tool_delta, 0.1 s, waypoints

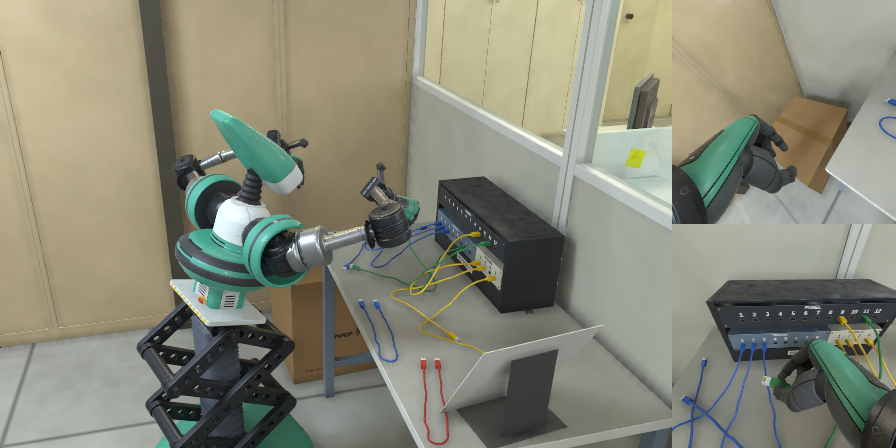R 237 835 1906, 9 81 57, 99 -3 -13, 2, tips 14 34 124, 16 57 126, 7 45 63, -10 42 56, -22 42 51. L -131 815 2180, 21 98 -6, -26 0 -96, 14, tips 15 -27 124, 15 -68 126, 6 -43 74, -10 -40 66, -21 -39 59. Base. Camera 1776, 0 41 91, 100 0 0

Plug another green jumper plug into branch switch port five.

R495507505496499505498t503523491i505477490m500500500r500500500l501499501 L499500500500500500499t500500500i500500500m500500500r500500500l500500500 B500500500
